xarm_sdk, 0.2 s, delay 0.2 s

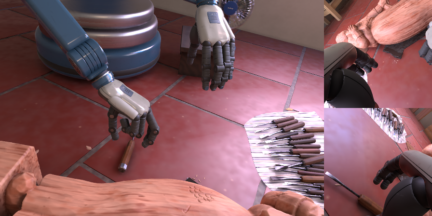R 717 46 52, 15 -3 -99, 39 92 3, 76, tips 21 17 177, 33 115 178, 9 115 178, -14 57 94, -30 55 85. L 642 270 239, 0 0 -100, -100 0 0, 136, tips 21 15 175, 30 -148 177, 6 -149 178, -18 -150 173, -40 -147 146. Camera 1297 -60 592, -77 26 -58, 25 96 10
right.set_servo_cartesian([717.0, 46.5, 52.3, 178.1, 8.8, 156.9])
right.set_gripper_position(476)
right.move_thumb(21.2, 17.4, 176.8)
right.move_index(33.5, 115.2, 178.1)
right.move_middle(8.6, 114.8, 177.9)
right.move_ring(-14.1, 56.9, 93.8)
right.move_little(-29.8, 55.1, 85.0)
left.set_servo_cartesian([641.8, 269.9, 238.9, 179.9, 0.0, -89.9])
left.set_gripper_position(850)
left.move_thumb(21.3, 15.4, 175.3)
left.move_index(29.9, -148.5, 177.0)
left.move_middle(5.7, -149.0, 177.9)
left.move_ring(-17.8, -149.8, 172.7)
left.move_little(-39.8, -147.1, 145.8)

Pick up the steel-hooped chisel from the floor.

right.set_servo_cartesian([718.3, 45.8, 48.1, 178.2, 8.8, 157.4])
right.set_gripper_position(423)
right.move_thumb(21.2, 22.4, 176.8)
right.move_index(33.5, 110.2, 178.1)
right.move_middle(8.6, 109.8, 177.9)
right.move_ring(-14.0, 57.0, 94.3)
right.move_little(-29.3, 55.1, 85.1)
left.set_servo_cartesian([641.9, 269.6, 239.1, 179.9, 0.0, -90.0])
